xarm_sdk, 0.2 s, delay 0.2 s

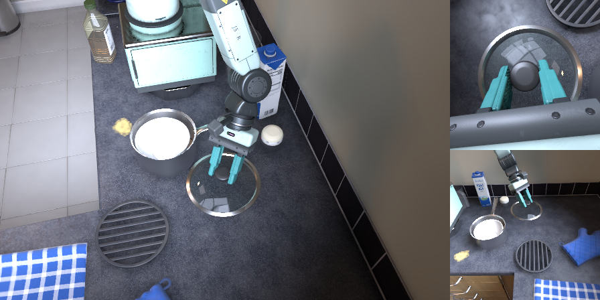R 498 47 145, 40 -35 -85, -66 -75 0, 40. Camera 975 -74 884, -58 15 -80, 24 97 1
arm.set_servo_cartesian([498.2, 46.8, 145.4, -179.8, -31.8, -41.8])
arm.set_gripper_position(362)

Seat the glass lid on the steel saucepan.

arm.set_servo_cartesian([420.7, -1.0, 157.7, -180.1, -32.1, -60.0])
arm.set_gripper_position(272)
